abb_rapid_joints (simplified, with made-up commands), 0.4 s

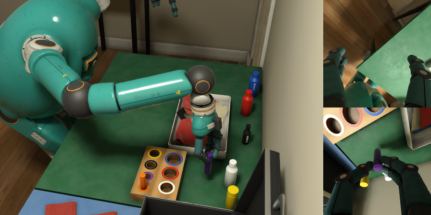R joints 112 78 -63 68 87 -93 -51, 650 -422 110, 16 -6 -98, 38 92 0, 11, tips 0 -15 145, 12 14 146, -12 12 147. L joints 143 106 -77 127 -62 102 11, 381 307 203, 8 0 -100, 71 -71 6, 126, tips 0 75 145, 12 -74 146, -12 -74 146. Torso joints 299. Base. Camera 677 -1165 847, -16 77 -62, 98 21 0
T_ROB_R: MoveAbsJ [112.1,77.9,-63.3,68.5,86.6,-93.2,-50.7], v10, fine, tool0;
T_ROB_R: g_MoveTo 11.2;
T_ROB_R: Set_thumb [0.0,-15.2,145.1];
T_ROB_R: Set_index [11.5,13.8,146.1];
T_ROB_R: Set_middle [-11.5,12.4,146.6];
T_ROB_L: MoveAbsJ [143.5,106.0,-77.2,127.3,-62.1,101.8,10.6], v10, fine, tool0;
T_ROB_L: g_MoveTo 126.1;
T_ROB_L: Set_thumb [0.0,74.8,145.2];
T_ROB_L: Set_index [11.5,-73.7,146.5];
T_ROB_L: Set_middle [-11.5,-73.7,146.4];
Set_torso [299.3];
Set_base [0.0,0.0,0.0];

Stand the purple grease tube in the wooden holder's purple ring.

T_ROB_R: MoveAbsJ [109.9,87.2,-60.8,81.4,89.7,-95.9,-39.1], v150, fine, tool0;
T_ROB_R: g_MoveTo 0.0;
T_ROB_R: Set_thumb [0.0,-9.4,143.1];
T_ROB_R: Set_index [11.5,9.1,144.3];
T_ROB_R: Set_middle [-11.5,7.0,144.8];
T_ROB_L: Set_thumb [0.0,75.4,146.0];
T_ROB_L: Set_index [11.5,-74.0,146.4];
T_ROB_L: Set_middle [-11.5,-74.1,146.4];
